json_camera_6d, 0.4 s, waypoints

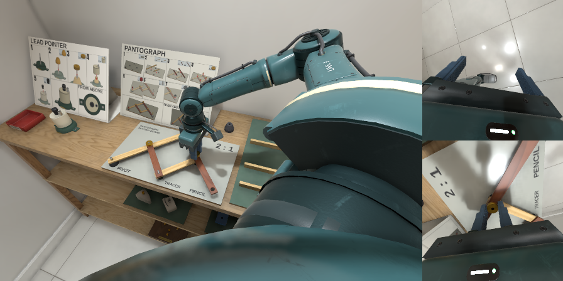R -50 42 679, 0 69 73, -41 66 -63, 24. L -297 720 529, -8 97 21, -65 -21 73, 110. Base. Head -48 46. Camera 1427, 0 -69 -72
{"right": {"position": [-0.050, 0.042, 0.679], "rotation": [0.912, 0.300, -0.281, -0.411, 0.663, -0.626], "gripper": 0.024}, "left": {"position": [-0.297, 0.720, 0.529], "rotation": [-0.758, 0.075, -0.647, -0.647, -0.212, 0.733], "gripper": 0.110}, "base": [0.000, 0.000, 0.000], "head": [-0.846, 0.810]}

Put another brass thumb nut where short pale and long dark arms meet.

{"right": {"position": [-0.050, 0.047, 0.685], "rotation": [0.912, 0.300, -0.281, -0.410, 0.663, -0.626], "gripper": 0.000}, "left": {"position": [-0.297, 0.720, 0.529], "rotation": [-0.758, 0.075, -0.647, -0.647, -0.212, 0.733], "gripper": 0.110}, "base": [0.000, 0.000, 0.000], "head": [-0.846, 0.810]}
